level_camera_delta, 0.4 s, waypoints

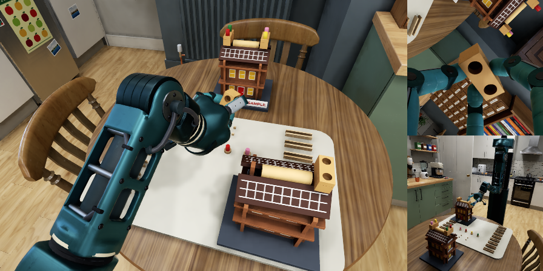R 37 330 382, 47 36 81, -3 -91 42, 24, tips 0 -18 150, 23 13 153, -14 8 150. Base. Camera 588, -4 74 68, 100 5 0

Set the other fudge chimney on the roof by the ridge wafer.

R503492475529554531485t500508497i478488489m513492492 B500500500
